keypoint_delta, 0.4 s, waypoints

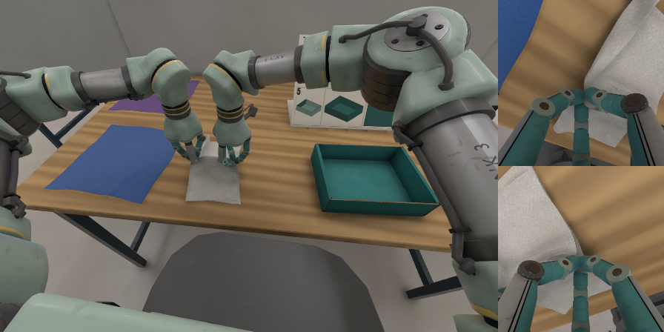R -42 416 384, 0 100 0, 41 0 -91, 1, tips 0 -9 145, 3 0 146, -12 6 145. L -164 416 396, 0 100 0, 59 0 81, 3, tips 0 13 146, 4 -1 147, -9 -5 146. Base. Head 9 49. Camera 1271, 0 75 66, 100 0 0

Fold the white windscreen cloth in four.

R500489501496501508504500490t500515491i477488481m521489486 L500490500506499508495499492t500482490i475513481m523513483 B500500500 E501500
